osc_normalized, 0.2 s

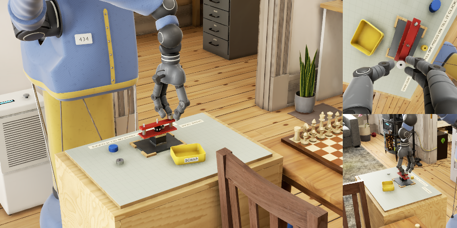R 700 50 121, 0 0 -100, -94 -35 0, 25, tips 0 -24 177, 15 23 178, -15 23 178. Camera 2249 -754 894, -81 42 -41, 47 88 -1

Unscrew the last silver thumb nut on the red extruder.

[-0.003, -0.008, 0.002, -0.005, -0.008, -0.603, 0.67, 0.000, 0.000, 0.000, 0.000, 0.000, 0.000, 0.000, 0.000, 0.000]
